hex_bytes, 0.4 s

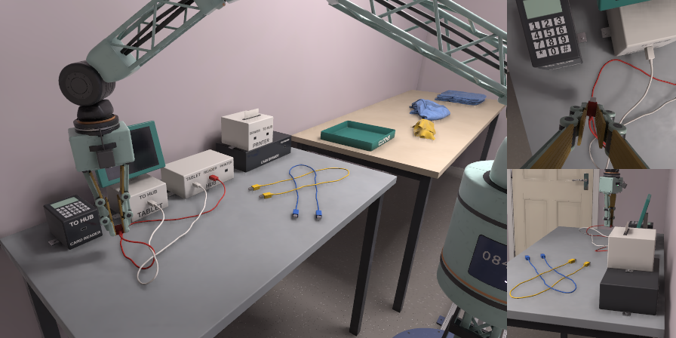R -329 451 717, 2 100 0, 88 -2 48, 18. Camera 1358, 0 39 92, 100 -1 0

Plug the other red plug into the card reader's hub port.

9FA58B8B180680C432FFF
